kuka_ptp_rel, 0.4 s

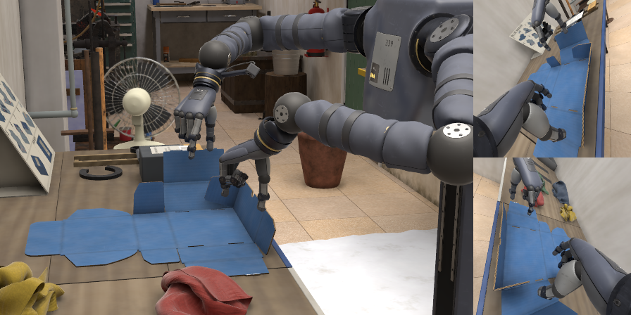R joints 83 52 -91 115 74 -48 15, 496 -105 968, 2 3 -100, 61 79 3, 51, tips 15 1 125, 15 92 125, 6 43 74, -10 41 66, -22 39 59. L joints 46 58 -58 123 64 -53 5, 462 136 927, 8 -8 -99, -59 80 -11, 51, tips 15 -2 124, 15 -92 125, 6 -43 74, -10 -41 66, -21 -39 59. Torso joints 707. Base. Camera 818 1547 1372, -23 -94 -24, -97 24 0

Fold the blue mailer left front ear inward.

R: PTP_REL {A1 -7.15, A2 -10.39, A3 -1.72, A4 -3.17, A5 -20.92, A6 -5.34, A7 24.72}
R: GRIP(51.2)
L: PTP_REL {A1 -20.83, A2 19.92, A3 4.86, A4 15.35, A5 -26.22, A6 16.36, A7 27.29}
L: GRIP(50.9)
